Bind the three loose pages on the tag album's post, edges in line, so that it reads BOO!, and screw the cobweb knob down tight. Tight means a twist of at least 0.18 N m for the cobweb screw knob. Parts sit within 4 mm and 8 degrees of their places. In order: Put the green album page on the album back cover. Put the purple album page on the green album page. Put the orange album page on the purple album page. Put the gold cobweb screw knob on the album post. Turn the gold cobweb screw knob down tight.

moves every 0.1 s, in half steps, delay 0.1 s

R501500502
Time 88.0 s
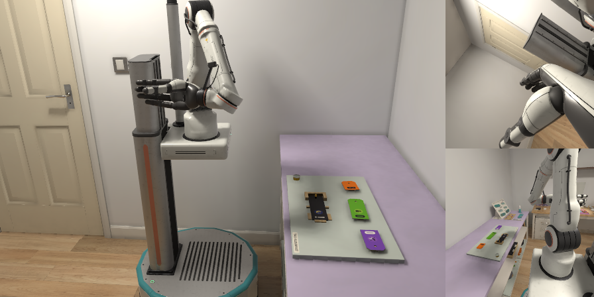C521 R430571576407488466465508593137t521485675i530648677m506649678r482650673l460647646e477516642

B499495500
B496483500
B494470500
R497500493 B493464500
B494470500
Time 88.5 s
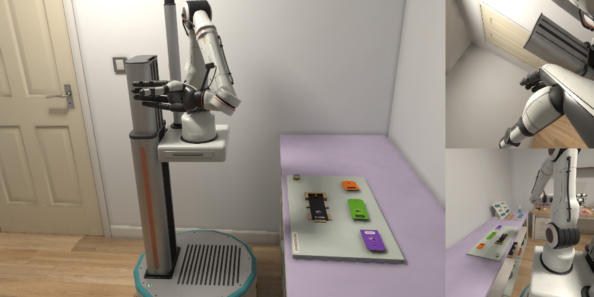C521 R428571567407488465464508593137t521485675i530648677m506649678r482650673l460647646e475516636

B496484500
hold
hold
hold
hold
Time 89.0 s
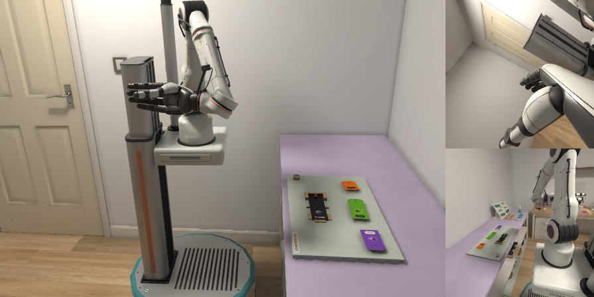C521 R426571561407488466465509593137t521484675i530649677m506649678r482650673l460647646e472516628

hold
hold
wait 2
Ri498500500m500482499r500493501l500499500
Ri495500500m500444486r500461498l502479508
Ri493500499m502420452r502416467l507436502
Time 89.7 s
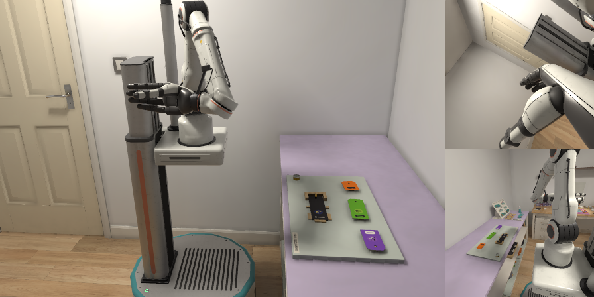C521 R426571561407488466465508593137t521484675i530648677m506649678r482650673l460647646e473516628

Ri494500499m503436432r503418431l510412468
Rm503470445r502452428l507433435
Rr501489459l503474440
Rm500499493r501500490l500500468
Rr501500497l501501494
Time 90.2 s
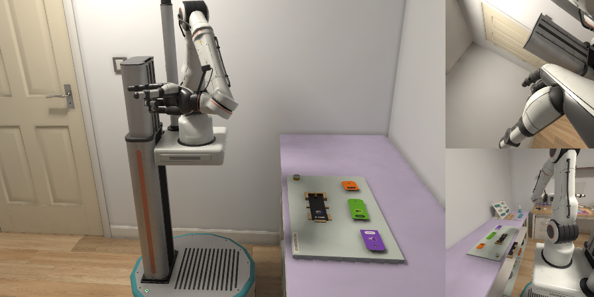C521 R426571561407488466465509593100t521484675i522648676m509562608r485556600l469553594e473516628

Rr501500497l501500497
hold
Rr500500497
hold
Rr500501498
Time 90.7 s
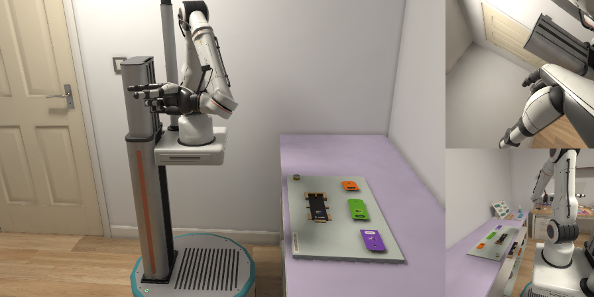C521 R426571561407488466465508593100t521484675i522648676m508562606r486556595l470555585e473516628

hold
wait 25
R516502492509492498500t500505501i499487502
R536508481519482495500t500511501i499482502
R560512469529474492500t500512501i500483501
R574512458536466491500t500513500i500487500
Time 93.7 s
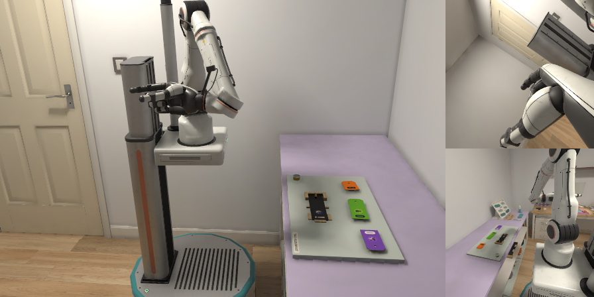C521 R432573557410495457457500590084t522492677i521633678m508562606r486557594l470555585e473516629

R582512449541460490500t500512500i500487500
R582514446542458492500t500513500i500486500
R584514445543458493500t500513500i500487496
R585512443545458495500t500512500i500488490
R585510443545458495500t500510500i500494493
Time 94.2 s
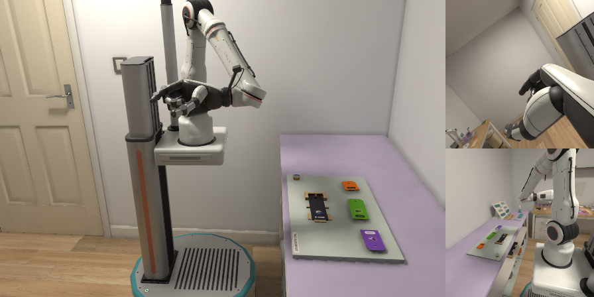C521 R455578541431524432427474564054t522512677i521612675m508562606r486557594l470555585e476516633

R584510445543458496500t500509495i500498494
R585508446542456497500t500508491i500501500
R591508447543454499500t501506499i501493497m500500498r500500498l500500499
R592508451543454499500t499497504i500500499m501500500r500500499l501500500
R593508456544454500500t500498502
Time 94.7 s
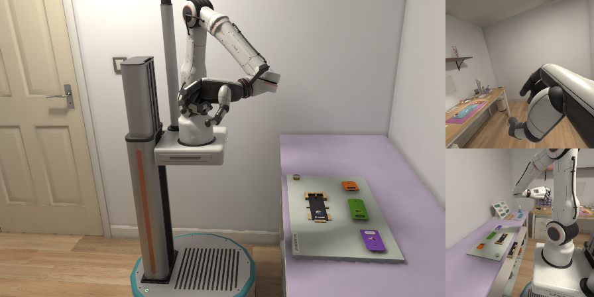C521 R478583526457552426411460523039t522524670i521607669m508562605r486557594l470555585e476515637

R592508461542452502500t499503493i499503500m500500501r500500501
R595508464542448502500t499502492i500501500
R594508473541448503500t499500495
R593508478538448502500t500500497
R593508484537446504500
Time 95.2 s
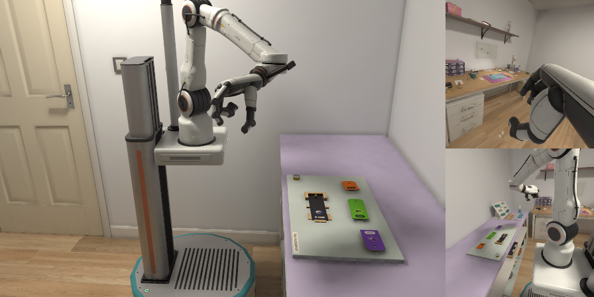C521 R507588515487582444417460462040t521524667i522607667m509562606r486557594l470555585e475515638

R592508492532446505500t500501499
R592508500529444504500
R593508504528442506500
R591510511526442507500
R591512516525440505500
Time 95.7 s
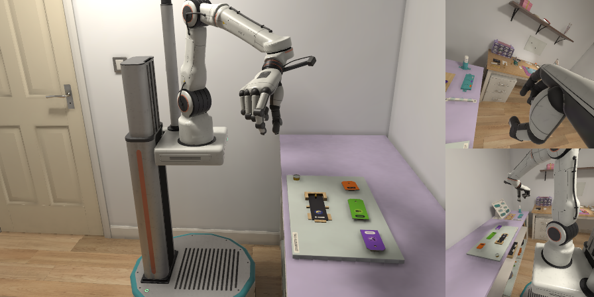C521 R534593515503595469451475417038t521525666i522607667m509562606r486557594l470555585e475515638

R590512522521440504500
R591512526517440505500
R591516532514438504500
R592520536514438504500
R588522539511438504500
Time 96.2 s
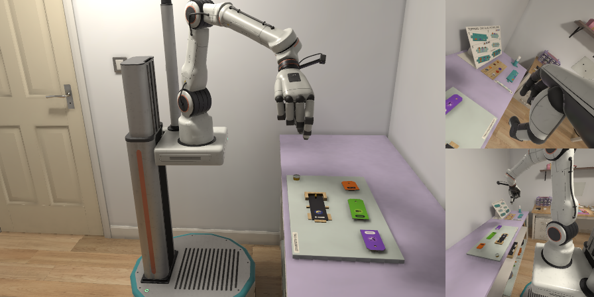C521 R560598523506599491506490401038t521525666i522607667m509562606r486557594l470555585e478516635

R587526543508438504500
R588530547505438503500
R586536551505438503500
R583540554504438502500
R581544555503440500500
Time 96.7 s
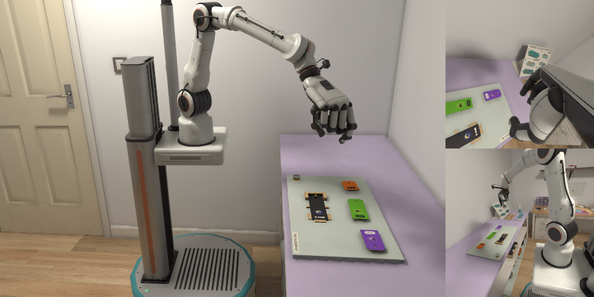C521 R584607536500600500561500421038t521525666i522607667m509562606r486557594l470555585e486518629

R579546557503440500500
R576548559503440500500
R574548559500442497500
R567544554501446494500
R551532541502458493500
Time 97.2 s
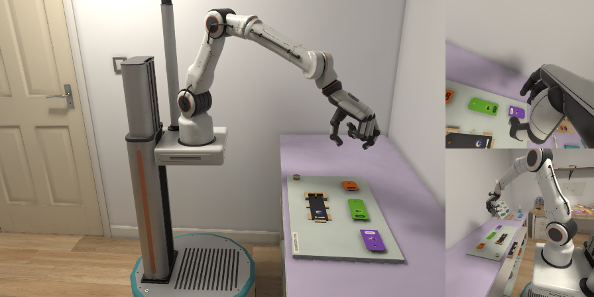C521 R604619550497600500592503461038t521525666i522607667m509562606r486557594l470555585e497524622

R533520528503472495500
R514508514502486496500
hold
hold
hold
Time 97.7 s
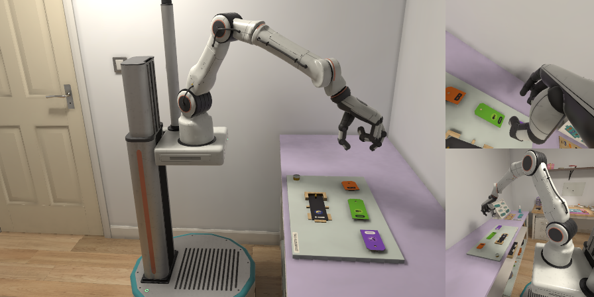C521 R613624556499600499599501484038t521525666i522607667m509562606r486557594l470555585e503527619

hold
hold
R497496503
hold
R496496501
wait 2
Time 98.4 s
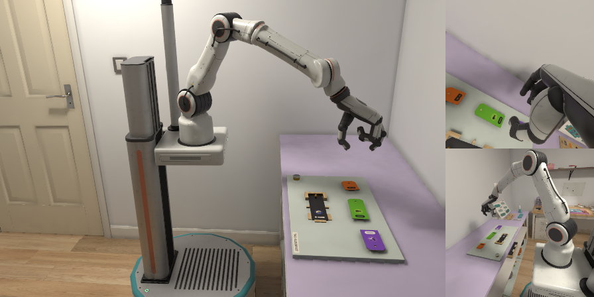C521 R612624556500600500599500483038t521525666i522607667m509562606r486557594l470555585e503527619

hold
R497500503
R497508503e500510500
R498520501e500522500
R498530501e500534500
R498538501e500540500
R498546501e502544499
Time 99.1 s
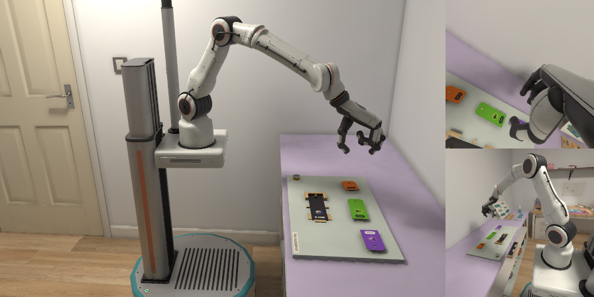C521 R612628556500600500599500483038t521525666i522607667m509562606r486557594l470555585e503532619

R498550501e502544499
R498544501e500542500
R497540503e500540500
R497538503e500540500
R497536500e500540500
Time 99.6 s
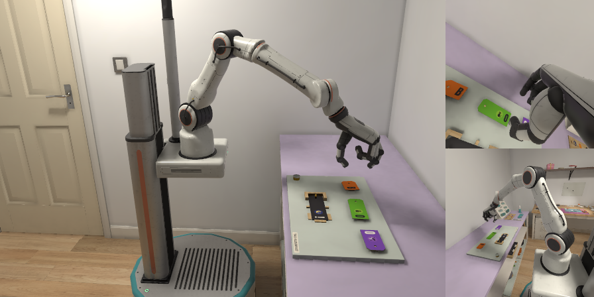C521 R612642557500600500599500483038t521525666i522607667m509562606r486557594l470555585e503543618

R497538500e500542500
R498540501e500542500
R498538501e500542500
R498538501e500542500
R497540503e500540500
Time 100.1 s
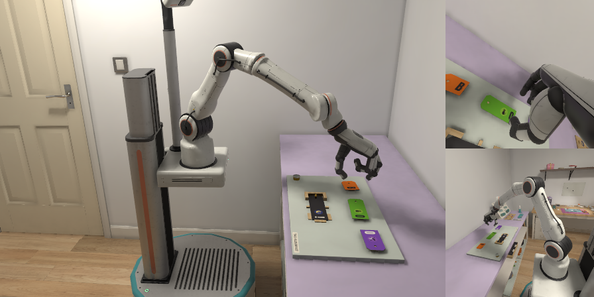C521 R612653556500600500599500483038t521525666i522607667m509562606r486557594l470555585e503555618

R497540503e500540500
R498536501e500540500
R498534501e500540500
R497538500e500540500
R497538500e500540500
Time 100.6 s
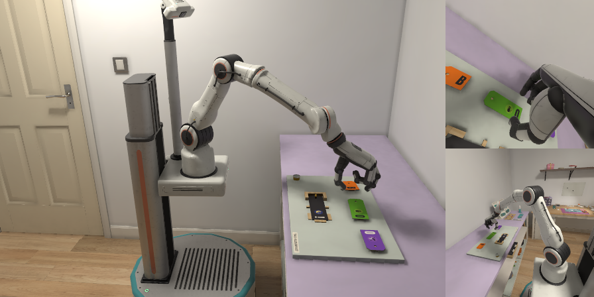C521 R612663557500600500599500483038t521525666i522607667m509562606r486557594l470555585e503566618

R498534501e500540500
R498526501e497538503
R498518501e497530503
R498506501
hold
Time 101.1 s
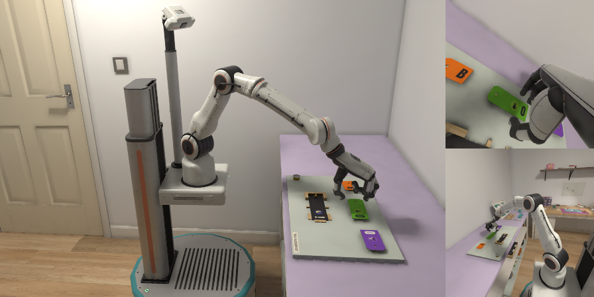C521 R612673556500600500599500483038t521525666i522607667m509562606r486557594l470555585e503576619

hold
hold
hold
R507514505
R516532510
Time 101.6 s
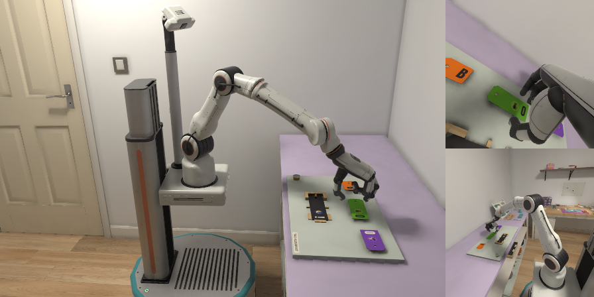C521 R613673557500600500599500483038t521525666i522607667m509562606r486557594l470555585e503576619

R523544512
R522544511
R512536508
R503524503
R498514501
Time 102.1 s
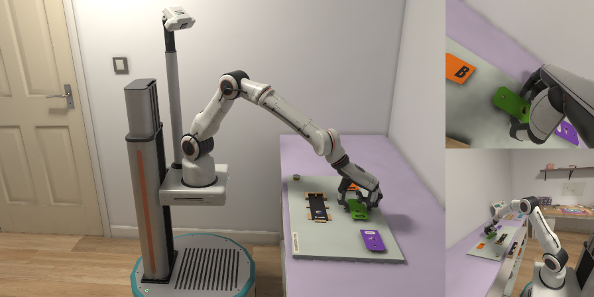C521 R618684559499600500599501483038t521525666i522607667m509562606r486557594l470555585e508580617

R498512501t500502497i500499497
R498516501t500503499i500497499m500500499r500500499l500500499
R498518501t501507499i501494499m500499495r500500496l500500497
R500516500t501507499i501494499l501500496
R501520502m500500495r500500496l501501496
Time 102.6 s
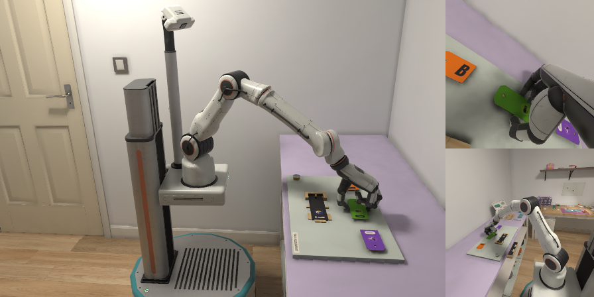C521 R617685559499600500599501483035t522527665i522604666m509562603r486557592l470555583e508580617

R501520502t500506498m501500495r500500496l501501496
Rr500500496l501501496
Rm500500496r500501496
Ri500498499m500500496r499501496l500501497
Rt500507499m500500496r499501496l500501497
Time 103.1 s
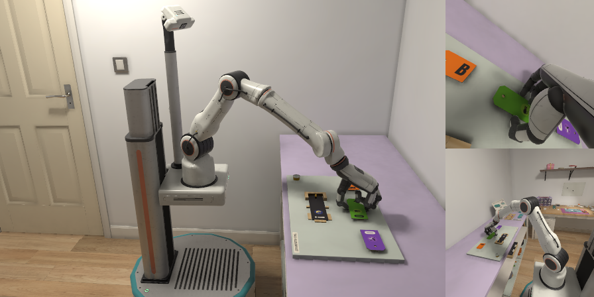C521 R617685559499600500599501483034t522526663i522601664m509561597r487557586l471556578e508580616

R501514502m500500496r499501496l500501497
R501510502t500508499m500501496r500501497l500501497
R501506502i500498499r500502498
R501500502t500507499m500502498r500502498l500501498
R501492502
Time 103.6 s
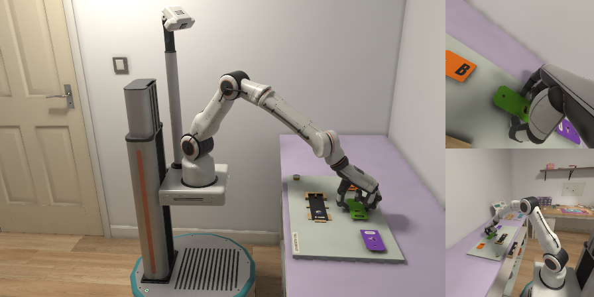C521 R617685559499600500599501483034t521527662i522601663m509562590r486559581l469558573e508580617

R501484502r499502499
R498478501r499502499
R497484500t501504499
hold
R498498501
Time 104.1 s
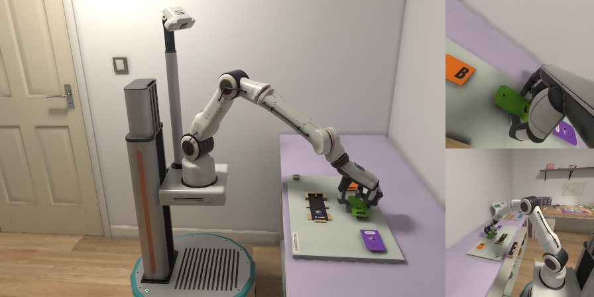C521 R617682559500600500599500483033t522529662i522602663m509564589r485561579l469559572e507580617

hold
R497498503
R482496507
R465492511
R443488515499498498500
R424488521499496498500
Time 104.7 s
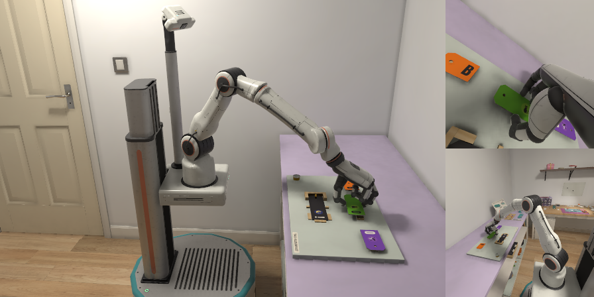C521 R612682560500600500599500484033t522529662i522603663m509564589r485561579l469559572e505577619

R414490524498496501500
R411496526500496503500
R414502524
R424506521501498502500
R443506515500496503500
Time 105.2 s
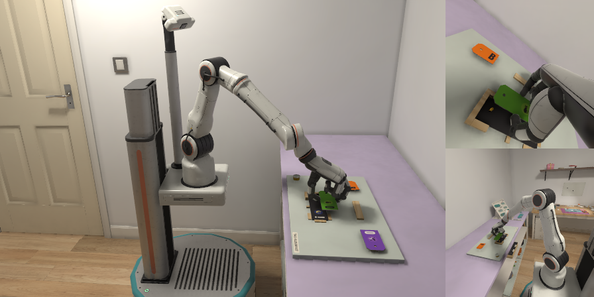C521 R590681567501600498599498486033t522529662i522602663m509564589r485561579l469559572e489568628

R463504512
R481502505
R494500502501500502500
hold
hold
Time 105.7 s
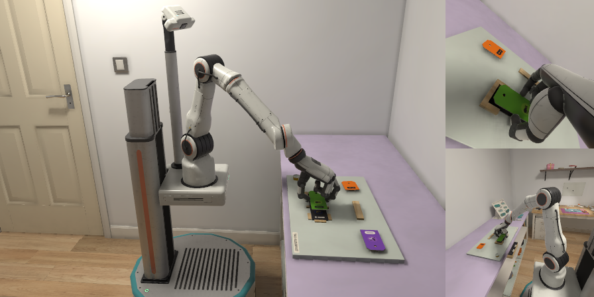C521 R583681569501600498599499488033t522529662i522602663m509564589r485561579l469559572e484566631

hold
Ri501496499
R500500500
R498502501
R498504501501500502500
hold
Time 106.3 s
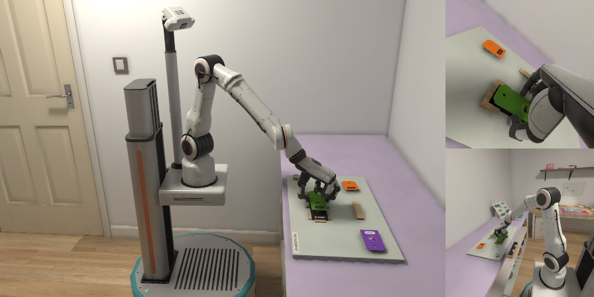C521 R583682569500600498599499488033t522529662i522602663m509564589r485561579l469559572e484566631

R500502500
R500502503
R500502503
R497502500
R497504500
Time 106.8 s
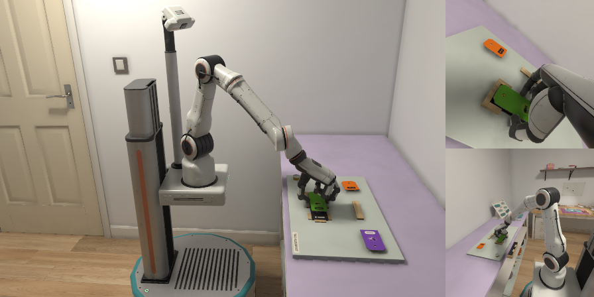C521 R583683569500600498599500488033t522529662i522602663m509564589r485561579l469559572e485567630

R500504500
R501502502
R498502501
R497502503
R497502500
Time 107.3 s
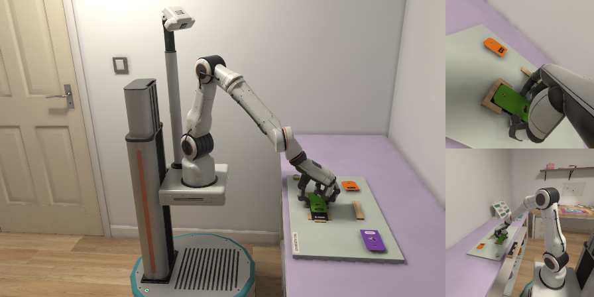C521 R583684569500600498599500488033t522529662i522602663m509564589r485561579l469559572e485567630

R499502498
R501502502
R500502503
hold
R497500500
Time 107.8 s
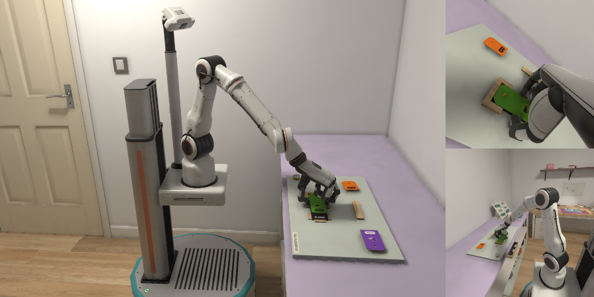C521 R583685569500600498599500488033t522529662i523602663m509564589r485561579l469559572e485567630

R497500500
R498502501
hold
hold
hold
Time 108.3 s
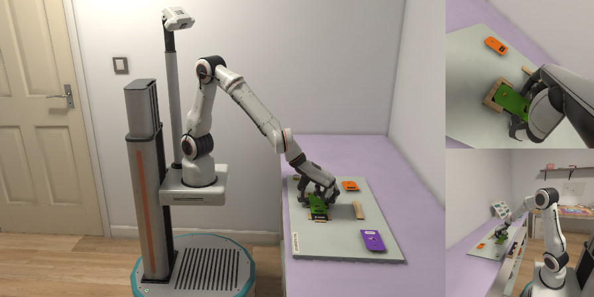C521 R583686569500600498599500488033t522529662i522602663m509564589r485561579l469559572e486567630

hold
R500500500
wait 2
R501500502
Rt500503499i500497499
Rt500501500i500499500
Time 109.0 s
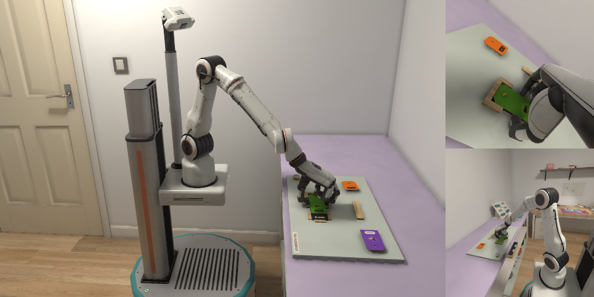C521 R583686569500600498599500488033t522529662i523602663m509564589r485561579l469559572e486567629

R500496500t500500501i500501501
R500492500i500502503
R500488500t500500502i500502504
R498474501t500500502
R500460497t500499502m500499502r500499502l500499502
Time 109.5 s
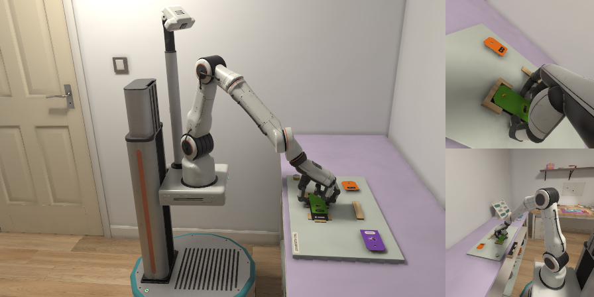C521 R583684569500600498599500488035t522528663i522605666m509564589r485561579l469559572e485567630

R513456474t500498502i500501500m500499508
R525464449i499502500m500499508r500497508l500499506
R539480427m500500509r500498506l502496506
R546492414502500499500m500500508r501496507l501498508
R548498410t500499500m500499507r500498505
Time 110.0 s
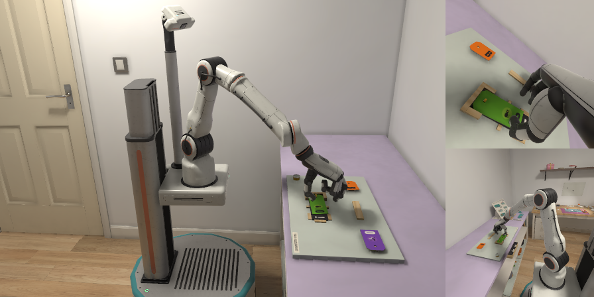C521 R588675559500600498599500488037t522526666i522606667m509562598r486558586l469557577e489569626

R548498410l500501504
R547498412499500498500r500500503l501500503
R547498412m500500501r500501502
R548498410499500498500r500501502
R546498411r500501502
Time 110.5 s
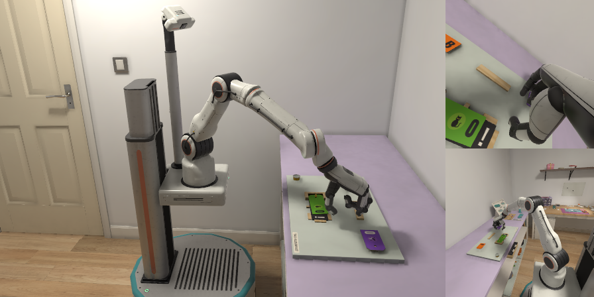C521 R602675534499600500599501489038t522525666i521607667m509561605r486556592l470556584e503582607

R542496419
R538496433499500496500
R530496445
R520498461
R511496478
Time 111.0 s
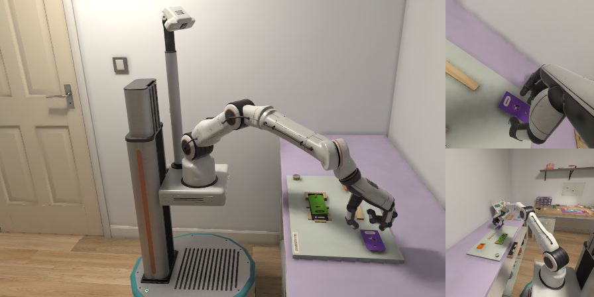C521 R612675513499600501599501489038t522525666i521607667m509562605r486557594l470556585e514604591

hold
hold
hold
hold
hold
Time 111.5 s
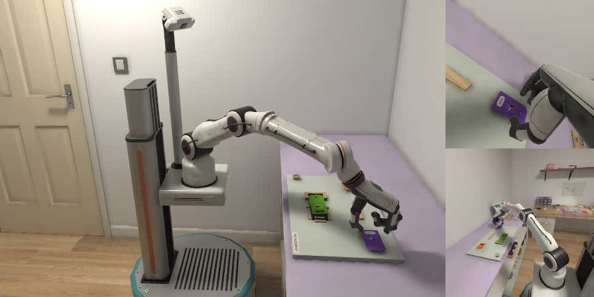C521 R614675510500600500599500489038t522525666i521607667m509562605r486557594l470556585e515608589

R500496503
hold
R500496503
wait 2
R498510501
R498524501
R500532503
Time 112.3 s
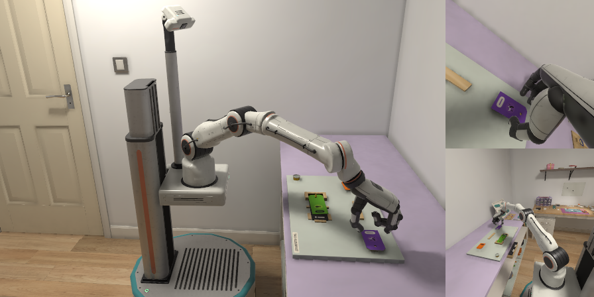C521 R614676510500600500599500489038t522525666i521607667m509562605r486557594l470556585e515608589

R500528503
R500522503
R498518501
R498512501
R498508501t500502497i500499497
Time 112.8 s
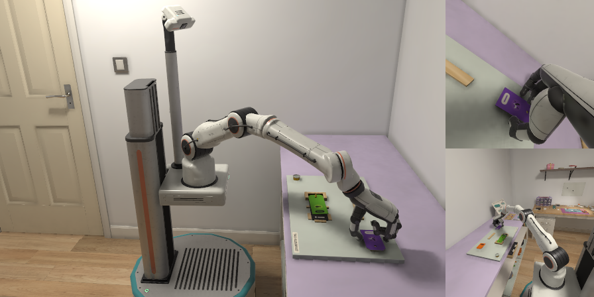C521 R614684510500600500599500489038t522525666i521607667m509562605r486557594l470556585e516609588

R498506501t500503499i501497499m500500499r500500499l500500499
R498508501t500505499i501496499m500500496r500500496l500500496
R498506501t500506499i501495499m500499495l501500496
R500508503m500500495r500500496l501501496
R500508503m500500495r500500496l501501496
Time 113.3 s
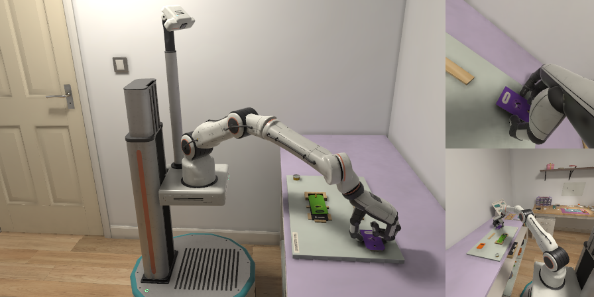C521 R614685510500600500599500489033t522528664i522603666m509561602r486557591l470556582e516609588

R500508503m500500495r500500496
Rm500500496r500501496l501501497
Rm500500496r500501496l500501497
Rt501506499i500498499m500500496r499501496l500501497
R501504502m500500496r499501496l500501497
